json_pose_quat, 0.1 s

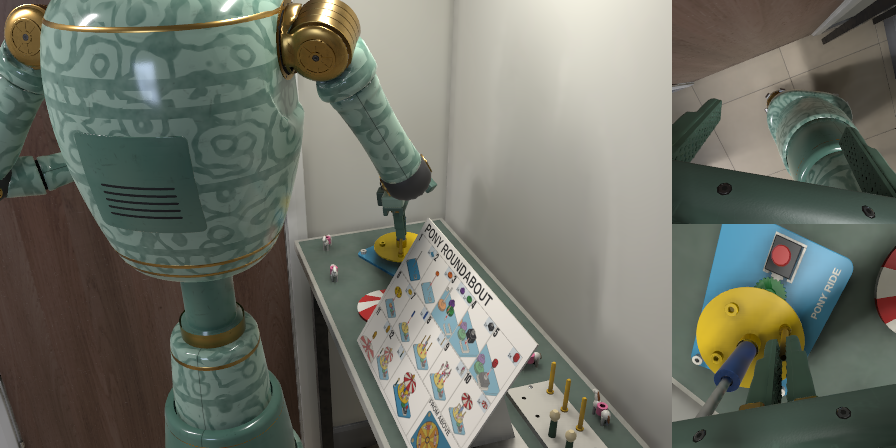R 419 -312 99, 4 -10 -99, -100 6 -5, 6. L 234 199 177, 21 -3 -98, -12 -99 0, 110. Base. Camera -1016 -500 866, 86 21 -46, 22 -98 -4
{"right": {"position": [0.419, -0.312, 0.099], "rotation": [0.018, 0.685, -0.726, 0.051], "gripper": 0.006}, "left": {"position": [0.234, 0.199, 0.177], "rotation": [0.007, 0.993, -0.057, 0.107], "gripper": 0.110}, "base": [0.000, 0.000, 0.000]}

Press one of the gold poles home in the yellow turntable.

{"right": {"position": [0.419, -0.313, 0.096], "rotation": [0.032, 0.686, -0.725, 0.041], "gripper": 0.000}, "left": {"position": [0.236, 0.198, 0.177], "rotation": [0.007, 0.993, -0.057, 0.106]}}
